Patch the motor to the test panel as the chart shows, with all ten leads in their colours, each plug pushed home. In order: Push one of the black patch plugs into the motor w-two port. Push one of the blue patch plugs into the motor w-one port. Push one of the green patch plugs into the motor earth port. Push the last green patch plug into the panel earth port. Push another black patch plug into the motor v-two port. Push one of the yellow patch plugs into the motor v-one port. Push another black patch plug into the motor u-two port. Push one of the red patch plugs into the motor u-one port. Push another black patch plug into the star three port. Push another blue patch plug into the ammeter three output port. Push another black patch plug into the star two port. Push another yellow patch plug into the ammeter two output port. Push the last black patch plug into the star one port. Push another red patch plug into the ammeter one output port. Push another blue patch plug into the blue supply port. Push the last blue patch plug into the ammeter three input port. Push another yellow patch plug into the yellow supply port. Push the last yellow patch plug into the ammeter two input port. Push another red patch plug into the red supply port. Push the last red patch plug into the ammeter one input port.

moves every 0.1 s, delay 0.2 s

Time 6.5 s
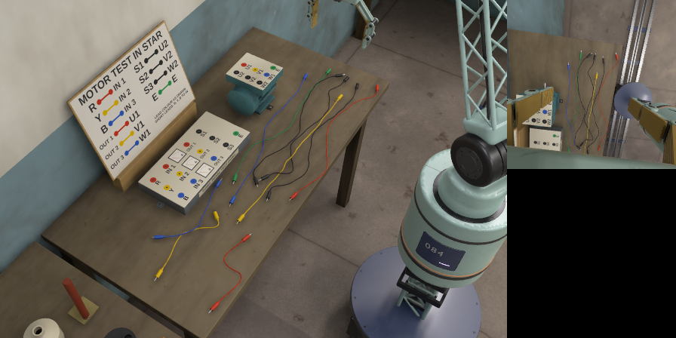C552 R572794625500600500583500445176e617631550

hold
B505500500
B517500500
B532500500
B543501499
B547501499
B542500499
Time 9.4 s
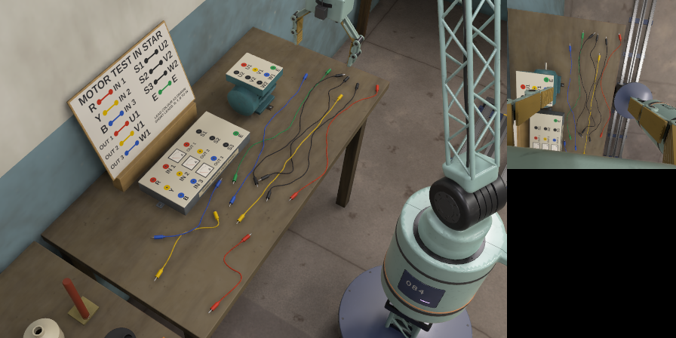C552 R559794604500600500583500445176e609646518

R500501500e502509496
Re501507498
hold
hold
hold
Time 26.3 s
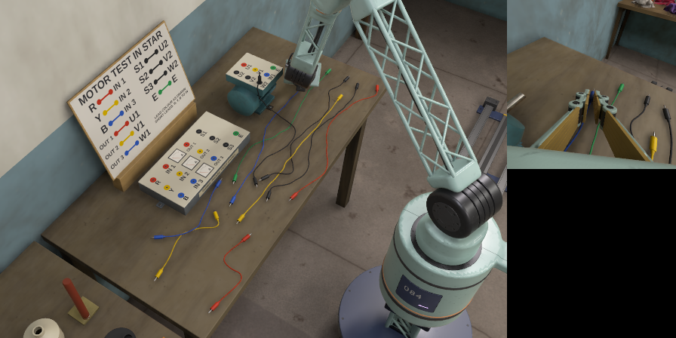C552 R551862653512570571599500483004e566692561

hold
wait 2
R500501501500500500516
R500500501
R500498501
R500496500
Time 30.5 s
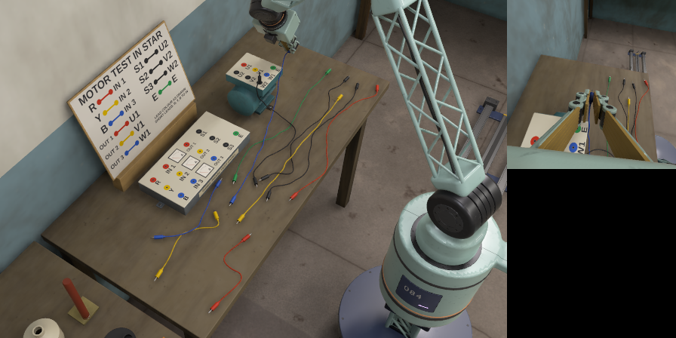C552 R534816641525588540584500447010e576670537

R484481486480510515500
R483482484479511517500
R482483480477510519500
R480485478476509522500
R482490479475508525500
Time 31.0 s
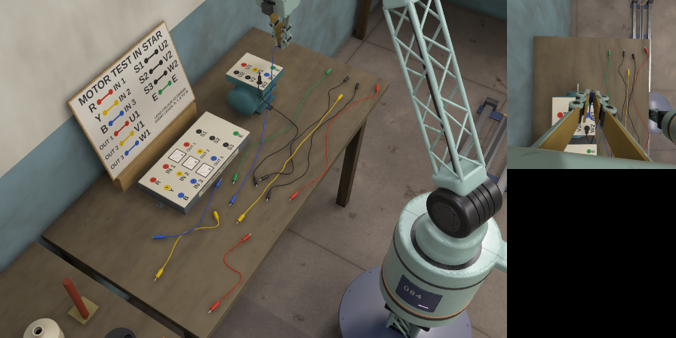C552 R526805634505600506574500433010e585670543

R486496483474505527500
R492509490475503526500
R498526497478501523500
R501536501484501518500
R502534502490501511500
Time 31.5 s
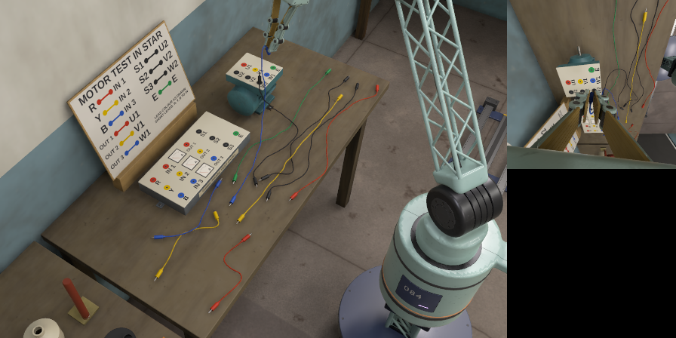C552 R518804624464588467567500426010e595677561

R502526501496500505500
R502518500499500501500
R501509499
R500503500
hold
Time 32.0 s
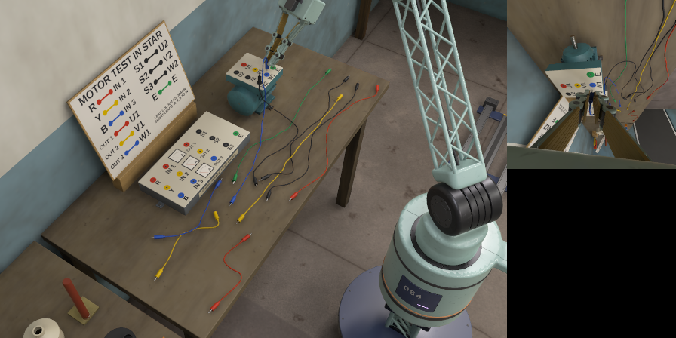C552 R519818625452576456567500426010e596686572

hold
hold
hold
R500502500501500502500
R501504500502500503500
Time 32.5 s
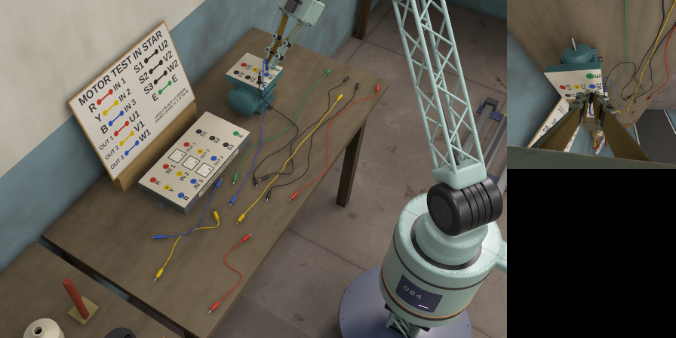C552 R519818625452577457567500426010e596686572

R501505500
R500506499501500501500
R499506500
R500506500500500500500
R500507500
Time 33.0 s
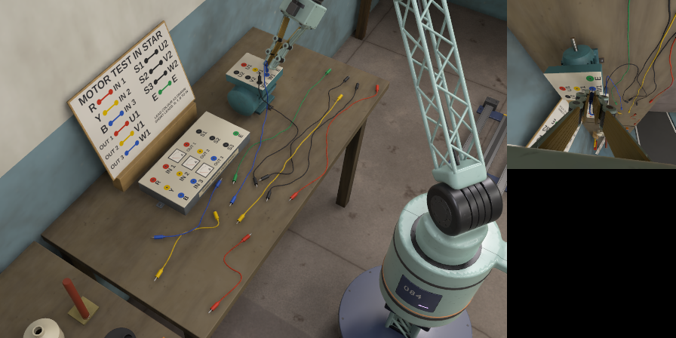C552 R519821625450576459567504426010e597686572

R500508500
R500509500
R500511500
R500513500
R500515500
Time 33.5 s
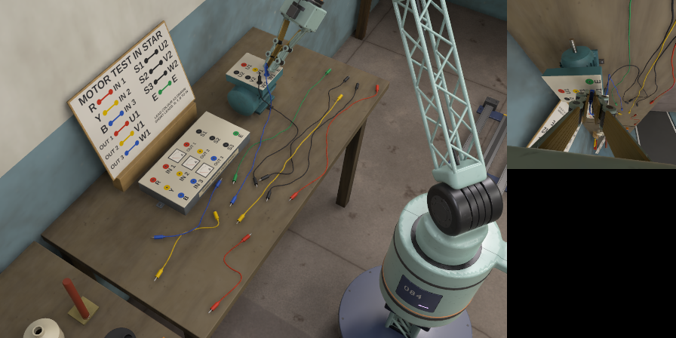C552 R519823625449575458567504426010e596688574

hold
R499510500
R499505500
R499499500
R500498500
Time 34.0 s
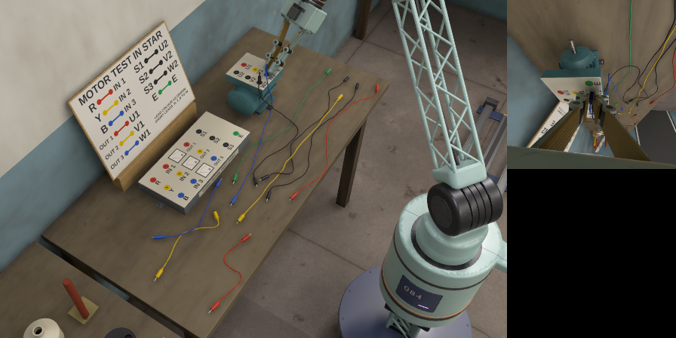C552 R519825625449575457567504426009e596689574

hold
hold
R500498500500500501514
hold
R500498501500500500500
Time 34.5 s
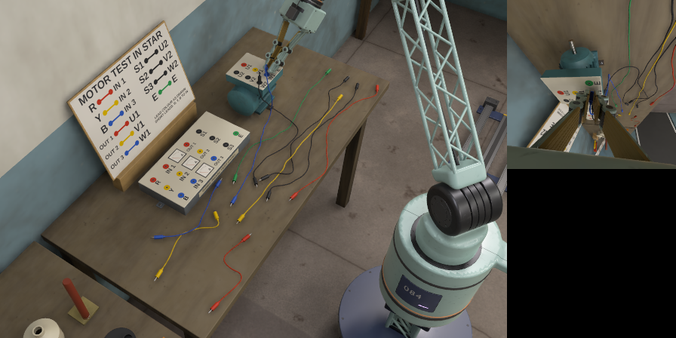C552 R519824625450576459567504426009e596688573

hold
R500501500
hold
R501500500
R503495502
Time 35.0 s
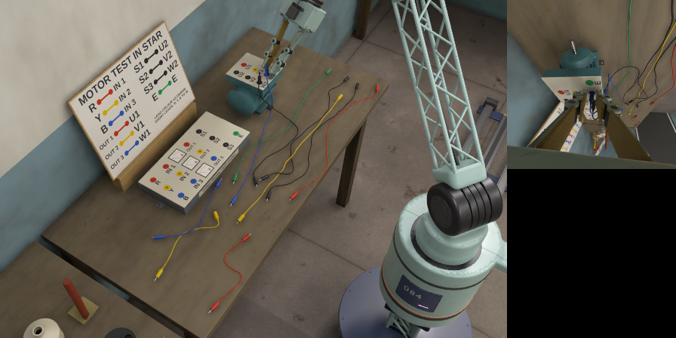C552 R519824625450576459567504426024e596688573

R506489505
R511479510
R515472513501500499500
R518471513504499495500
R518476513508498490500
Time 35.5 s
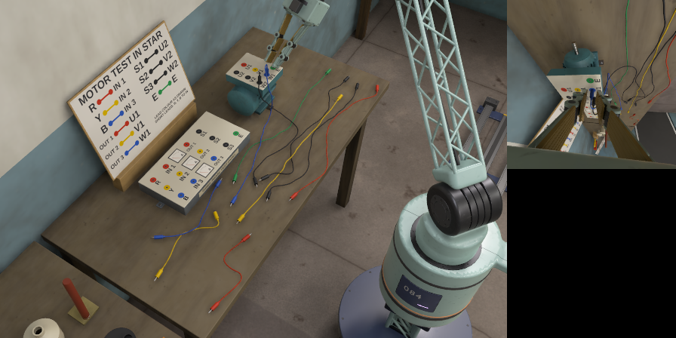C552 R524816629450577459567504426024e600685571

R526488518514497484500
R535500525519496479500
R539511528521496477500
R538520527523495476500
R533526523524495476500
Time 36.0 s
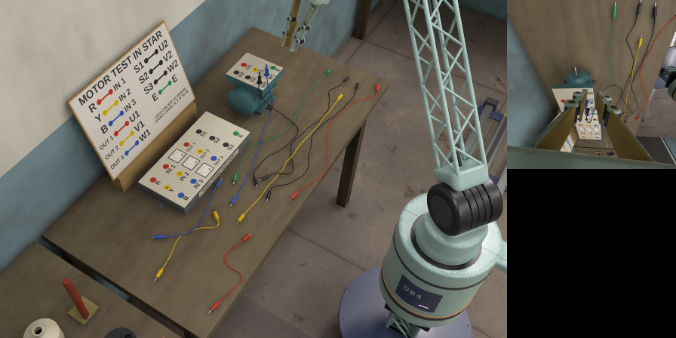C552 R540811640477595480572503430024e600676561

R528528520523496478500
R523527516521497480500
R519525512519497483500
R516524510518497485500
R516524510517497486500
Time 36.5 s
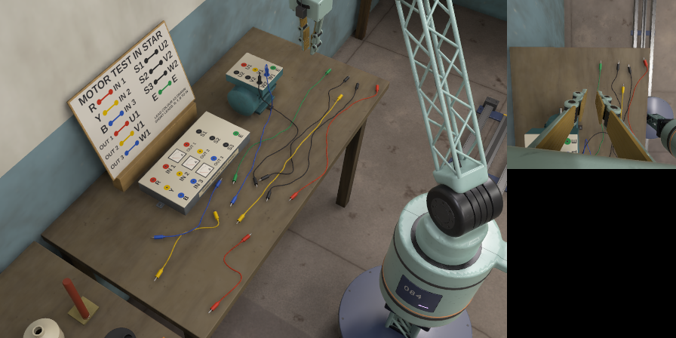C552 R555825650511598515577501436024e591674553

R514523509516497487500
R513523508515498488500
R513523507514498488500
R513524508514498488500
R514526508515498489500
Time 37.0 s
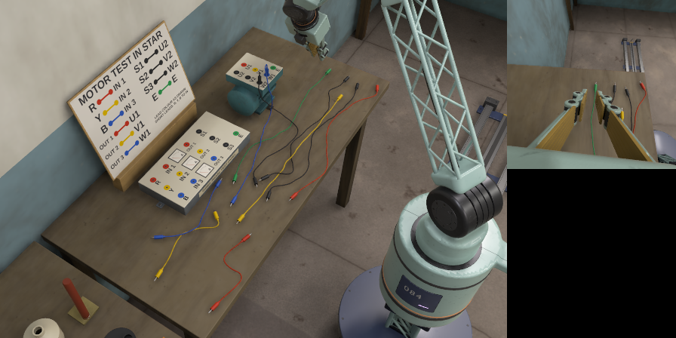C552 R563838655531586540580500439024e581678554

R515529509514497490500
R514528508511498492500
R511525507507499495500
R508519505504499497500
R504514502
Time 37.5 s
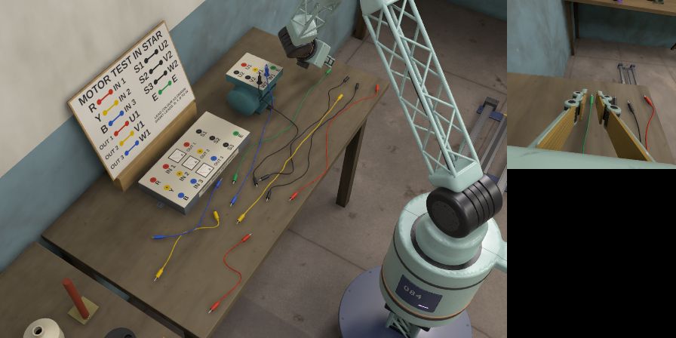C552 R571851660541571558581500442024e571690562

R501507500
hold
hold
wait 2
R501507500500501500500
R501514500500502500500
